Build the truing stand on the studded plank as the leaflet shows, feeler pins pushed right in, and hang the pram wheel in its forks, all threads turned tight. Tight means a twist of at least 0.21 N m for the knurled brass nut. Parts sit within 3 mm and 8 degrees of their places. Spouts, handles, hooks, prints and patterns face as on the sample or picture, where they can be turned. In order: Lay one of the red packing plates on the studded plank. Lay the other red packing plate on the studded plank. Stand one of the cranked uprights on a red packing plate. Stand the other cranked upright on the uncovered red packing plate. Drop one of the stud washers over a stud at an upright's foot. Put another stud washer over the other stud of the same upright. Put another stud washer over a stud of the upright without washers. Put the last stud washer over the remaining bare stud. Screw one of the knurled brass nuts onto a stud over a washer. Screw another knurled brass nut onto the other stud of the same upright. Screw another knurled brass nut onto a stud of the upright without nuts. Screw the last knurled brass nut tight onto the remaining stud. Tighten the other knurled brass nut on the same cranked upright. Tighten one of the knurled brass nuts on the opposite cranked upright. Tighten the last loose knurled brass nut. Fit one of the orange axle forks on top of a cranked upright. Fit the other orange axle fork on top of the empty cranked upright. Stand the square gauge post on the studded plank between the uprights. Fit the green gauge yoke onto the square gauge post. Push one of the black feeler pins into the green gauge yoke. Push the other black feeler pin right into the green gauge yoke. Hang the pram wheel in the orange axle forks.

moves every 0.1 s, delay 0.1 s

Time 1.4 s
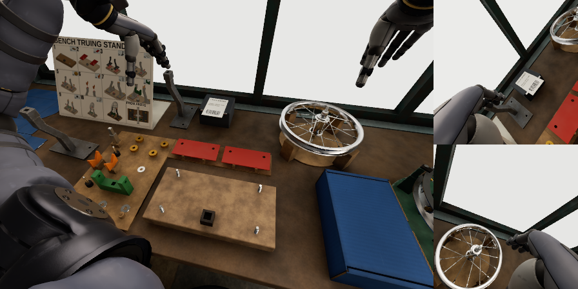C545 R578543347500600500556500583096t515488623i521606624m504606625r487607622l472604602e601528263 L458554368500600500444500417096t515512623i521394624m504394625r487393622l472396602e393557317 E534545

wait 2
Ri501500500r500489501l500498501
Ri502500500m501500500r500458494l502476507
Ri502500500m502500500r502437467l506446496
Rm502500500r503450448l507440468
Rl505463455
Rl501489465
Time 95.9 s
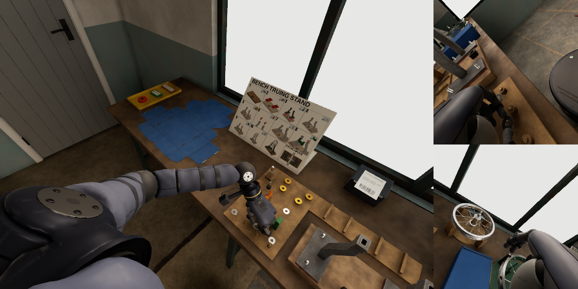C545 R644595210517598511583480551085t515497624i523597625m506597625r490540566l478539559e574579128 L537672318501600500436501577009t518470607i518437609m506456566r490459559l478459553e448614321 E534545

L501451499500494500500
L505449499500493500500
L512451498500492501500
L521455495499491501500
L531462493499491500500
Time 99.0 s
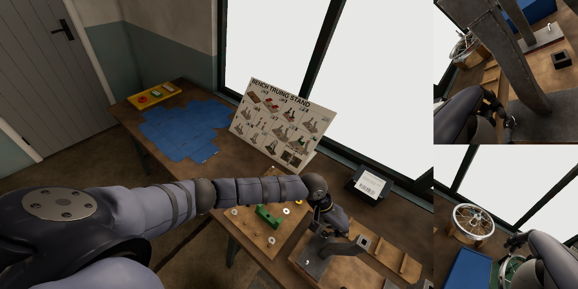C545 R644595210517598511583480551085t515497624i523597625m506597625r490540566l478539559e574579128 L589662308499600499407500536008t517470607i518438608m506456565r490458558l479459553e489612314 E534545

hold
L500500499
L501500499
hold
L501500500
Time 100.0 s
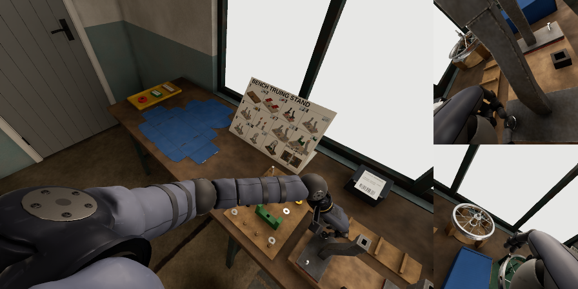C545 R644595210517598511583480551085t515497624i523597625m506597625r490540566l478539559e574579128 L589663308499600499407500536008t517470607i518439608m506456567r490458560l478460554e489612314 E534545

L499501500
L499502500
L500503500
L500504500
L500506499
L500506499
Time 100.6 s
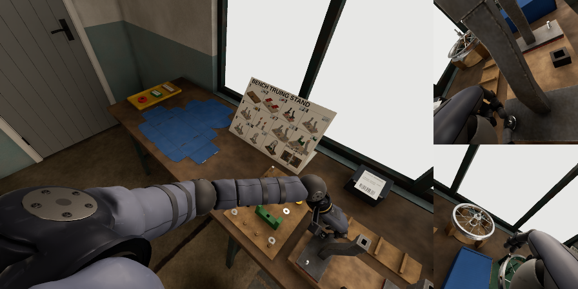C545 R644595210517598511583480551085t515497624i523597625m506597625r490540566l478539559e574579128 L589664308499600499407499536008t517470607i518438608m506456567r490458560l478460554e489612314 E534545

L500505500
L500503500
hold
hold
Lt501498498i500502499
Lt500499500i500501500
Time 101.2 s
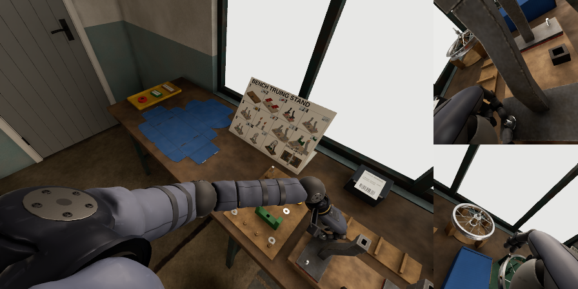C545 R644595210517598511583480551085t515497624i523597625m506597625r490540566l478539559e574579128 L589666308499600499407499536008t517470607i518439608m506456567r490458560l478460554e489613313 E534545

Lt500501500i500499500
Lt500503501i500498500
Lt500504500i500496500
Lt500507499i499491500m500500503r500500502l500500502
Lm500501505l501501504
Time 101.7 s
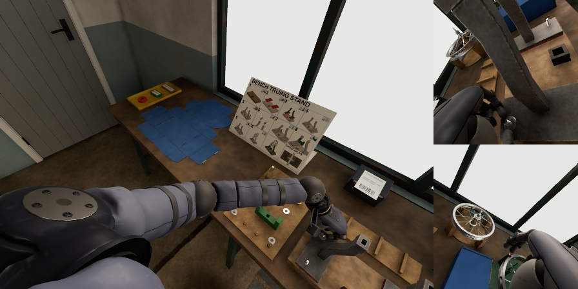C545 R644596210517598511583480551085t515497624i523597625m506597625r490540566l478539559e574579128 L589666308499600499407499536012t517473608i518436608m506456567r490458560l478460554e489613313 E534545

Lm500501505l501501504
Lr500500502
Lm500500502r500500502l500500502
Lr500500502
hold
L499499500r500501501
L500495500r500501501
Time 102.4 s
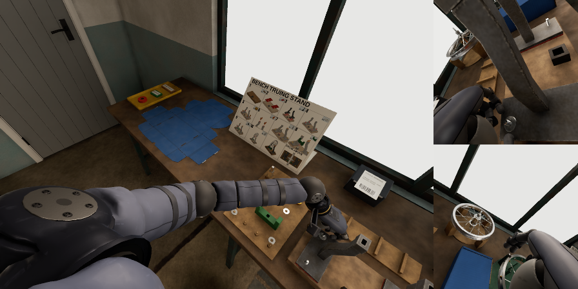C545 R644595210517598511583480551085t515497624i523597625m506597625r490540566l478539559e574579128 L589666308499600499407499536021t517478607i517429608m506457574r490458564l478461560e489613313 E534545

L500490500
L500483500r500501501
L500480500
L500486500
hold
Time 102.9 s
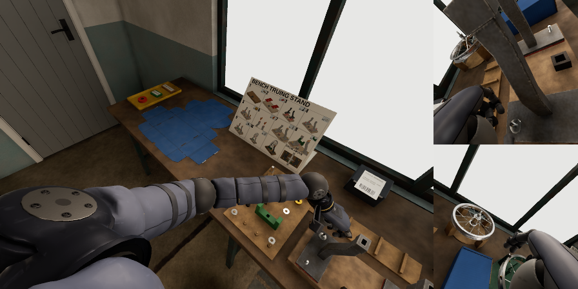C545 R644595210517598511583480551085t515497624i523597625m506597625r490540566l478539559e574579128 L589660308499600499407500536021t517478607i517429608m506457574r490460566l478461560e489612315 E534545

L500500500500500500500
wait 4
L500500499
hold
hold
L499498500
L493489502500502500500
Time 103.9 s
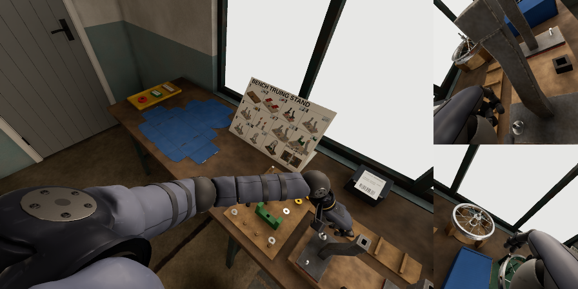C545 R644595210517598511583480551085t515497624i523597625m506597625r490540566l478539559e574579128 L589658308499600499406500535021t517478607i517429608m506457574r490460566l478461560e489611315 E534545

L484481506500505500500
L469483511500510500500
L455490514500515500500
L448497517500518500500
L447501517499520500500
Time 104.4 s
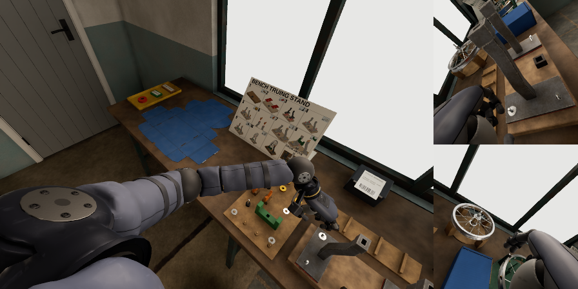C545 R644596210517598511583480551085t515497624i523597625m506597625r490540566l478539559e574579128 L574652313500600500414500551021t517478607i517429608m506457574r490460566l478461560e479610321 E534545

L447504517499522501500
L448505517500523501500
L448505517500524500500
L447506517499524500500
L447507517499523501500
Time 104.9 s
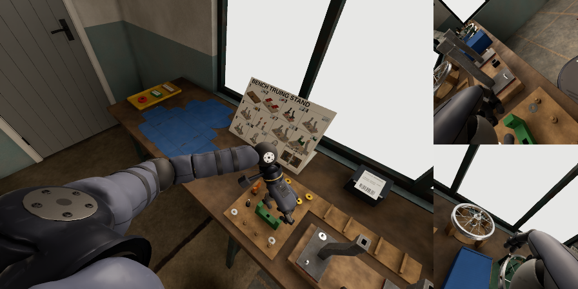C545 R644596210517598511583480551085t515497624i523597625m506597625r490540566l478539559e574579128 L547654322500600500441500581021t517478607i517429608m506457574r490460566l478461560e460608328 E534545

L448508517500521501500
L449513516500519500500e472490505
L453518515499516500500
L467524511499511501500
L483526506500506501500
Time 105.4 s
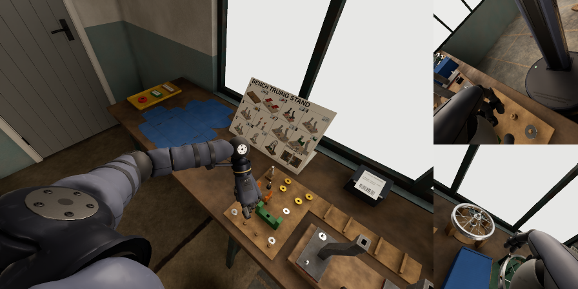C545 R644596210517598511583479551085t515497624i523597625m506597625r490540566l478539559e574579128 L521660330500600500472500596021t517478607i517429608m506457574r490460566l478461560e445604330 E534545

L494518502
hold
hold
hold
L500508499500501500500
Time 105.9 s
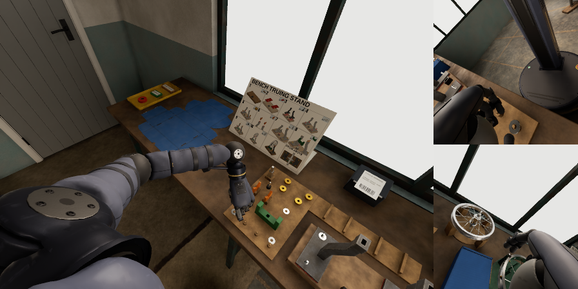C545 R644596210517598511583480551085t515497624i523597625m506597625r490540566l478539559e574579128 L518667331499600500475500597021t517478607i517429608m506457574r490460566l478461560e444605329 E534545

L500516498
L500517498
L501511499501500499500
L500505500
hold
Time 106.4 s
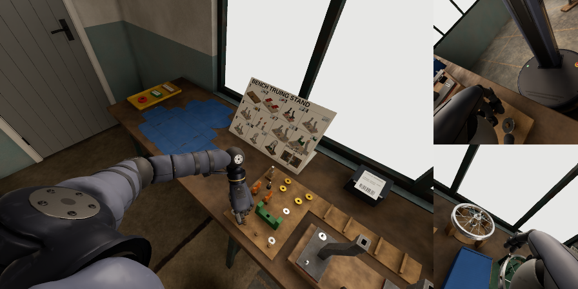C545 R644596210517598511583480551085t515497624i523597625m506597625r490540566l478539559e574579128 L518673330500600500476500597021t517478607i517429608m506457574r490460566l478461560e446607328 E534545

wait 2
Lt500495500i500505500
hold
Li501505500
Lt501498500i501505500
Lt501498500i501505500
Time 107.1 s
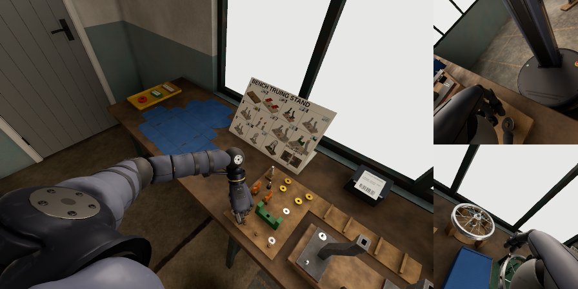C545 R644596210517598511583480551085t515497624i523597625m506597625r490540566l478539559e574579128 L518673330500600501476499597014t517474607i517433608m506457574r490460566l478461560e445607328 E534545

Lt500498500i500505500
Lt500497500i500505500
Lt500496500i500505500
Lt500499499i500502499
Lt500497497i501504497m500500498r500500498l501500498
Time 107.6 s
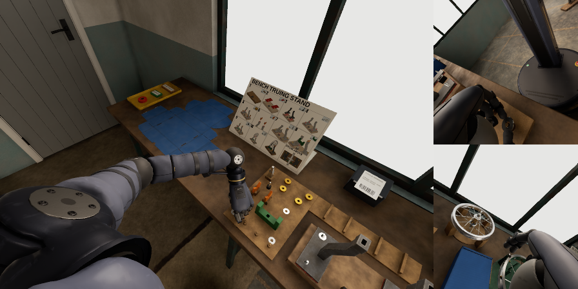C545 R644596210517598511583480551085t515497624i523597625m506597625r490540566l478539559e574579128 L518673330500600501476499597009t517472607i518439609m506457574r490460566l478461560e445607328 E534545

Lm500500497r500500497
L500501500t500495498i501506497m500500497r500500497l501500497
Lm500500497r500500497
Lm500500497r500500497l501500497
hold
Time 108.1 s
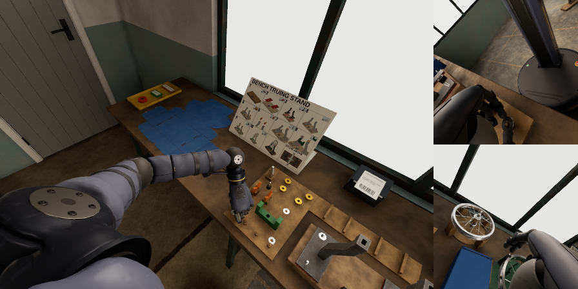C545 R644596210517598511583480551085t515497624i523597625m506597625r490540566l478539559e574579128 L518673330500600501476499597008t517471607i518438608m506457570r490460562l479461557e446607328 E534545

Lm500500497r500499497l500500498e500496504
Le500488510
Lm500500497l500499498e500483514
Le501481514
Lm500499498r500499499e502481514
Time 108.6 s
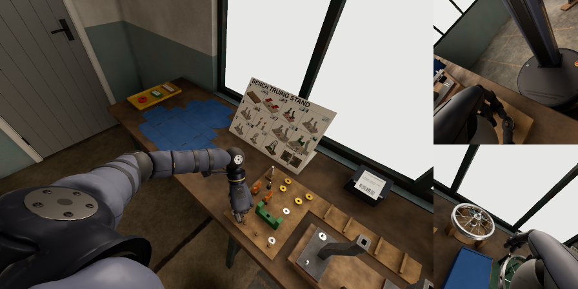C545 R644596210517598511583479551085t515497624i523597625m506597625r490540566l478539559e574579128 L518673330500600501476499597008t517471607i518438608m506457566r490459559l479461554e445602331 E534545

Le504481513
Le504482512
Le505482511
hold
hold
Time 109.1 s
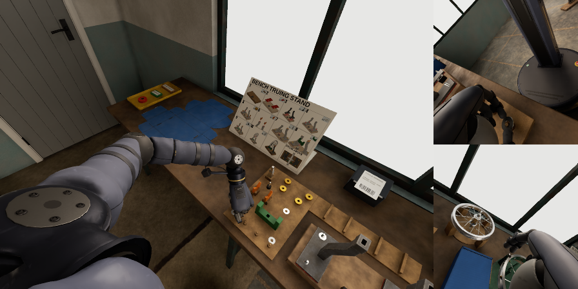C545 R644596210517598511583479551085t515497624i523597625m506597625r490540566l478539559e574579128 L518673330500600501476499597009t517471607i518438608m506456564r490458558l479460553e447592338 E534545

hold
L502489498499496500500
L505477495499490500500e489489504
L512474490500482500500e486488504
L517479486500475500500e486493501
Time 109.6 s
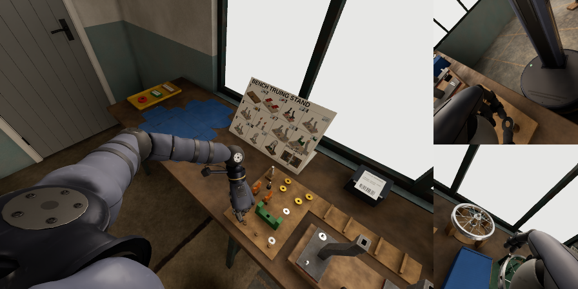C545 R644596210517598511583480551085t515497624i523597625m506597625r490540566l478539559e574579128 L519668329500600500470500595009t517471608i518438608m506456564r490458558l479460553e445590339 E534545

L519485483500472500500e487496499
L519489484500472500500e489496499
L518492485500472500500e492498499
L517493485500471500500e493499499
L516494486500471499500e495500499
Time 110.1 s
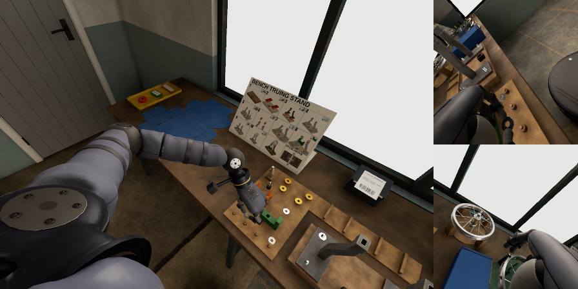C545 R644596210517598511583480551085t515497624i523597625m506597625r490540566l478539559e574579128 L529660322499600501429499570009t517471608i518438608m506456564r490458558l479460553e439587339 E534545

L516495486500472499500
L515496486500472500500
L515496486500471500500
L516496487500471500500
L516496488500471499500
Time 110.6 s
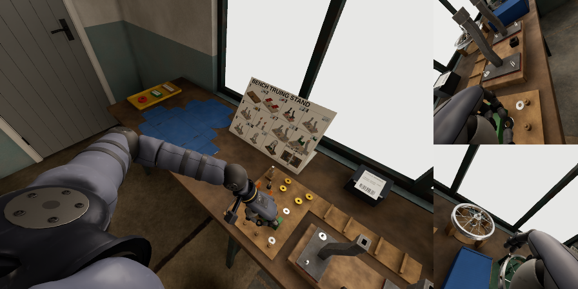C545 R644595210517598511583480551085t515497624i523597625m506597625r490540566l478539559e574579128 L537658314499600501403499525009t517471608i518438608m506456564r490458558l479460553e439590337 E534545

L515496488500471499500
L515496488500471500500
L515496488500471500500
L515496488501471500500
L515496488501471500500
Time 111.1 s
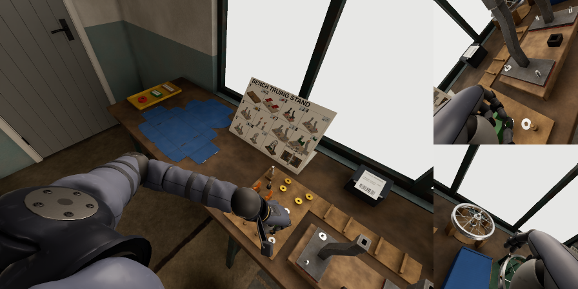C545 R644595210517598511583480551085t515497624i523597625m506597625r490540566l478539559e574579128 L545656307500600500404500473009t517471608i518438608m506456564r490458558l479460553e445606328 E534545

L516496487501471500500e533524478
L516497487500472500500
L516497487500472500500
L516498486500472501500
L517498485501472501500
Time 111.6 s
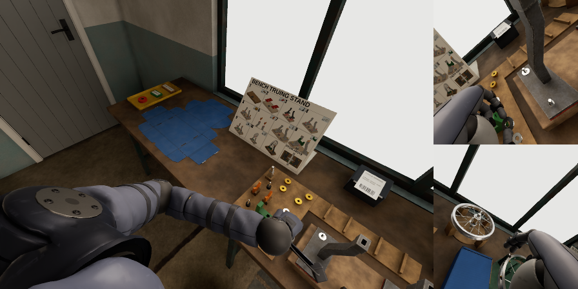C545 R644596210517598511583480551085t515497624i523597625m506597625r490540566l478539559e574579128 L553654301500600500430500428009t517471608i518438608m506456564r490458558l479460553e462619315 E534545

L519498484501472501500
L520499483500472500500e543507466
L521503481500472500500e543501468
L521508481500473500500e542495474
L516515486500479500500e531494484
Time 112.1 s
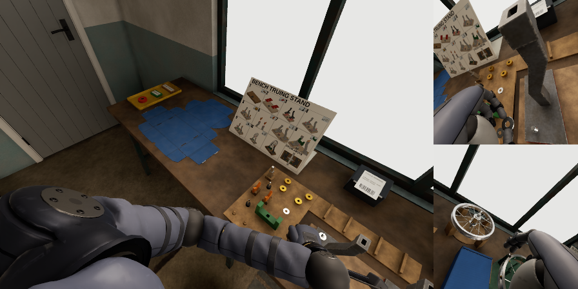C545 R644596210517598511583480551085t515497624i523597625m506597625r490540566l478539559e574579128 L563654292500600500476500403009t517471608i518438608m506456564r490458558l479460553e485624298 E534545

L508521493501487500500e517495493
L502516498500494500500e507498497
L500506500500498500500
hold
hold
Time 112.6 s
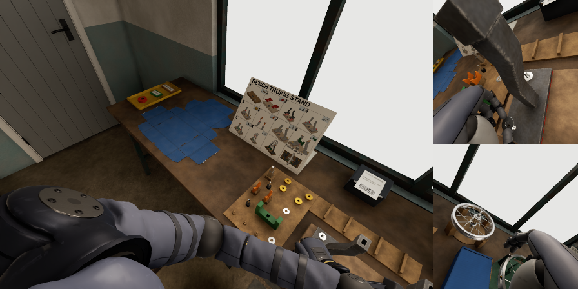C545 R644595210517598511583480551085t515497624i523597625m506597625r490540566l478539559e574579128 L568660288499600500498500400009t517471608i518438608m506456564r490458558l479460553e494622293 E534545

hold
L499502500
L499504500e500498505
L499504500e502496508
L500503501e502495508
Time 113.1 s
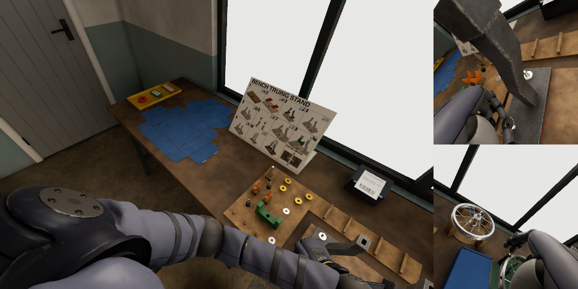C545 R644595210517598511583480551085t515497624i523597625m506597625r490540566l478539559e574579128 L568661288499600500498500400009t517471608i518438608m506456564r490458558l479460553e494622293 E534545

Le502496506
hold
L499501501e501496507
L498501500t500495496i501506498r500499499l500499499e502495508
Le502496507
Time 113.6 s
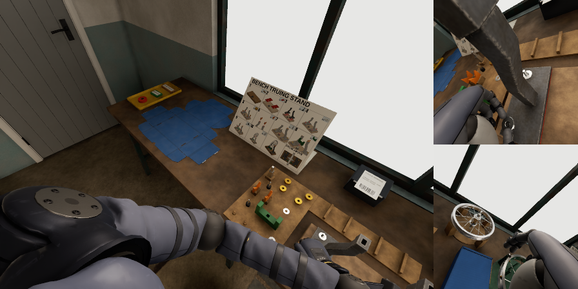C545 R644595210517598511583479551085t515497624i523597625m506597625r490540566l478539559e574579128 L568662288500600500498500400009t517471608i518438608m506456564r490458558l479460553e495620297 E534545

L499501499
L501500499e503495505
Le504494506
hold
L501500501t500497498e504495505
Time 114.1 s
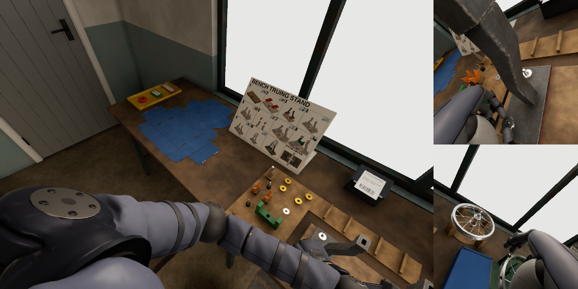C545 R644595210517598511583479551085t515497624i523597625m506597625r490540566l478539559e574579128 L568663288499600500498500400008t517470606i518437610m506456564r490457557l478459552e496618300 E534545

Le504493507
L501500501
hold
L500500502
hold
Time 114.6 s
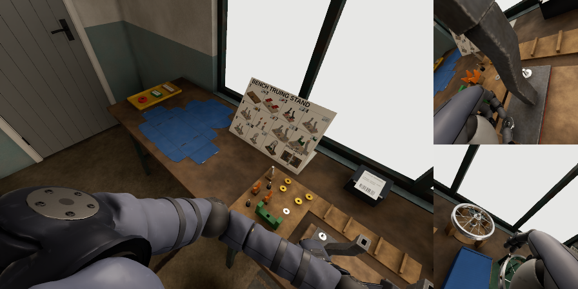C545 R644596210517598511583479551085t515497624i523597625m506597625r490540566l478539559e574579128 L568663288499600500498500400008t517470607i518438610m506456564r490457557l478459552e497616302 E534545

L500501501
L500502501
L500503500
L501504500
L501505500
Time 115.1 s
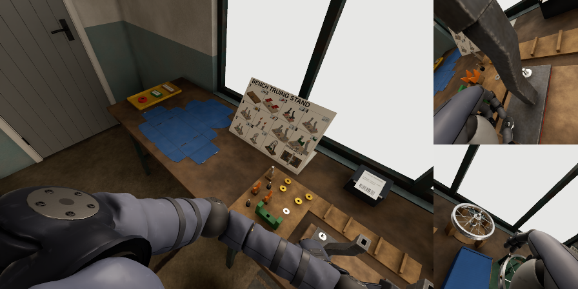C545 R644596210517598511583479551085t515497624i523597625m506597625r490540566l478539559e574579128 L568663288499600500498500400008t517470607i518438610m506456564r490457557l478459552e497616302 E534545

L500506500e500499502
L500506500
L500504501
hold
hold
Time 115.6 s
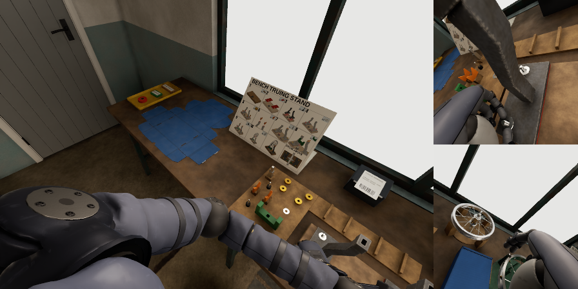C545 R644596210517598511583480551085t515497624i523597625m506597625r490540566l478539559e574579128 L568666288499600500498500400008t517470607i518438610m506456564r490457557l478459552e497616302 E534545

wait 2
Lt500498499i501504498
Lt500499500i500501500
Lt500501500i500499500
Lt500503501i500497500
Lt500504500i500495500
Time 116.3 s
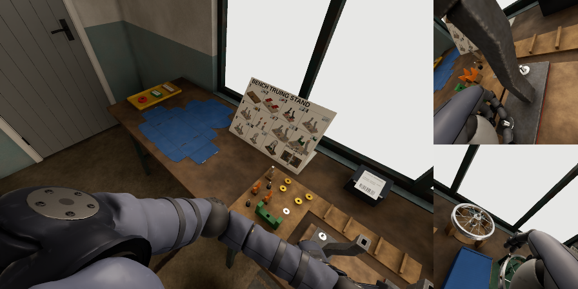C545 R644596210517598511583480551085t515497624i523597625m506597625r490540566l478539559e574579128 L568666288499600500498500400009t517471607i518438610m506456564r490457557l478459552e497616302 E534545

Lt499509500i499490499m500501504r500501502l500501502
Lt500505500i499493499m500500506r500500504l501503503
Lt499502499m500501507r500501504l500501505
Lt500500499i500499499m500500506
Lt500500499i500500499r500502504l500500502
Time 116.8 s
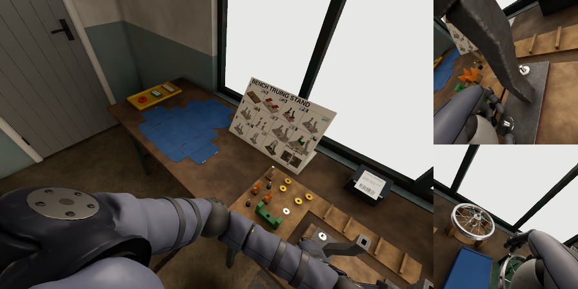C545 R644596210517598511583480551085t515497624i523597625m506597625r490540566l478539559e574579128 L568666288499600500498500400021t517478607i517428609m506457571r490458561l478461556e497616302 E534545

Ll501501502
Lm500500501r500501503l501501502
L500498500r500500502
L500494500
L500489500l500499501
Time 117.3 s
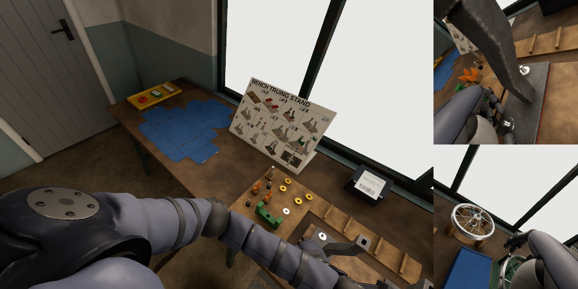C545 R644596210517598511583480551085t515497624i523597625m506597625r490540566l478539559e574579128 L568665288499600500498500400021t517478606i517428608m506457574r490460565l479462559e497616302 E534545

L500482500
L500481500
L500489500
L500497500
hold
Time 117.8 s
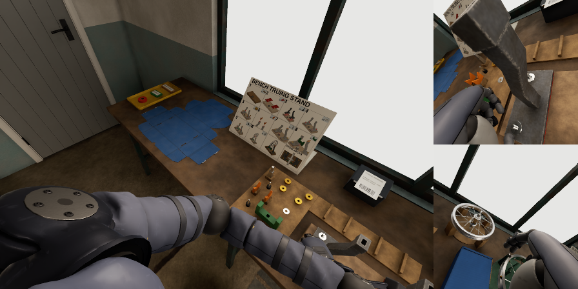C545 R644596210517598511583480551085t515497624i523597625m506597625r490540566l478539559e574579128 L568658288499600500498500400021t517478606i517428608m506457574r490460566l479461560e498615303 E534545

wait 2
Rt500498500i498502500m499489498
Rt500495500i495505500m498468488
Rt500493499i493507499m499452466
Rt500493499i494506499m501463458
Rm501481464
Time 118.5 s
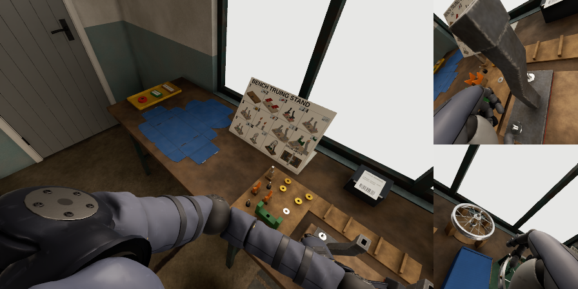C545 R644596210517598511583480551072t515491624i517604624m505553602r490540566l478539559e574579128 L568659288499600500498500400021t517478606i517428608m506457574r490460566l479461560e498615303 E534545

Rm501495482
hold
Rm500500498
R498500505t500506501i500493501m500500499 L499495501e505489512
R494500517500501500500t500512501i500488501 L497484504500502499500e511471530
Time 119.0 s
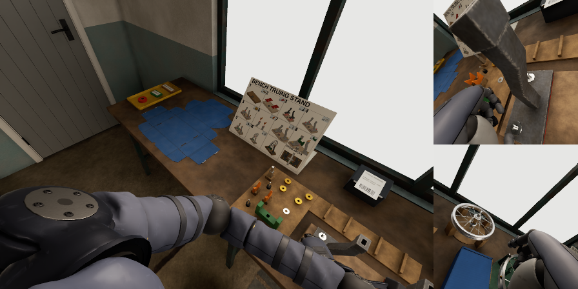C545 R644596210517598511583480551071t515488623i515604624m506544575r490540566l478539559e574579128 L568658288499600500498500400021t517478606i517428608m506457574r490460566l479461560e498615303 E534545

R491500532t500513501i500489500 L491474512501504499500e509460541
R487500545500502501500t500511497i500493498 L483468522501507500500e495462544
R484499552499503501500t500511491i500491488 L476467530502509500500e480469544
R484499554499504502500t501513483i501488482 L472468535502511499500e469474542
R484499554500504502500t501510486i501490485 L471471536502513499500e462475539
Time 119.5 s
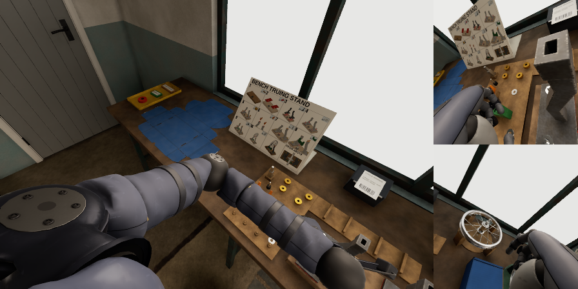C545 R638596231516598510585481548040t515508619i515583619m506544574r490540566l478539559e592574135 L560644298501600503487503401021t517478606i517428608m506457574r490460566l479461560e497598322 E534545

R483499553500504501500t501511491i501491493 L471473537503514499500e456473536
R482500553500504501500t499502499i499500500m500500499 L471474537503514499500e451471533
R482500553500505502500t500499499i500498499m501500500 L470474537503514499500e446469529
R482500553500505502500t500502499i500499499m501500500 L470474537504515498500e441468524
R479501553499505502500i501495498m500500499r500500499 L470474537504515498500e437468517
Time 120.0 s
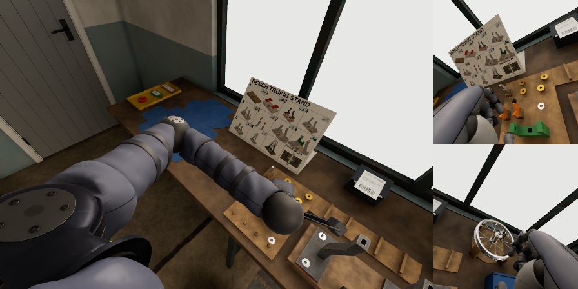C545 R629596258514599508590484541027t516517607i516575608m507544574r490540566l478539559e622552163 L544629318505600508462509408021t517478606i517428608m506457574r490460566l479461560e473583341 E534545

R475502551499505502500t500501499i500499500m499500500r500500501 L470474537503515498500e432469509
R472502549500505502500t500500499i500499500r500500501 L470474537503515499500e429469502
R469504547500505502500t500503500i500498500m500500499r500500499l501500499 L470474537503514499500e431470494
R467506544500505502500t500502500i500500501m500500501r500500499l501500500 L470474537503513498500e432472486
R465506542500505502500t500501500i500498500m500500499 L470474537503513498500
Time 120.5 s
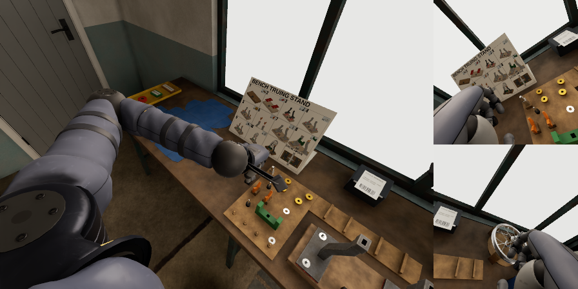C545 R615598284511599505594488532021t516521606i517571607m506544573r490540566l479539559e631534205 L529615338511599512439516422021t517478606i517428608m506457574r490460566l479461560e437566345 E534545

R462507540500505502500t500501500i500500501m500500501r500500501l500500501 L470474537503512498500
R460508538500505502500 L473476535502509499500
R460509537499505502500i500501500 L477480529501507499500
R460509537499505502500 L484485521501505499500
R460509537500505502500e469507551 L492493510
